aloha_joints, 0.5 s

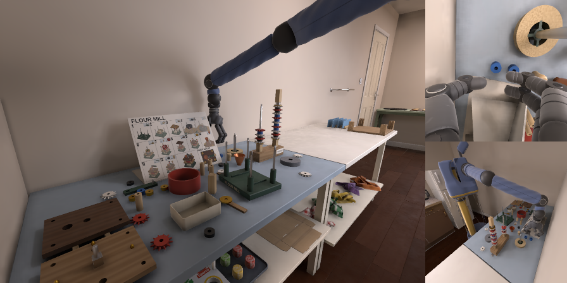R joints 21 86 -50 49 -66 22 -73, 380 -1082 75, 5 11 -99, -61 79 6, 34, tips 0 -29 158, 15 27 160, -15 27 160. Torso joints 797. Base. Camera 608 9 376, -19 -95 -25, -98 20 -1
[0.367, 1.502, -0.875, 0.851, -1.155, 0.390, -1.273, 0.22, 0.000, -0.029, 0.158, 0.015, 0.027, 0.160, -0.015, 0.027, 0.160, 0.797, 0.000, 0.000, 0.000]

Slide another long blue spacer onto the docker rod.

[0.364, 1.474, -0.877, 0.821, -1.143, 0.384, -1.285, 0.20, 0.000, -0.027, 0.158, 0.015, 0.026, 0.160, -0.015, 0.026, 0.160, 0.797, 0.000, 0.000, 0.000]
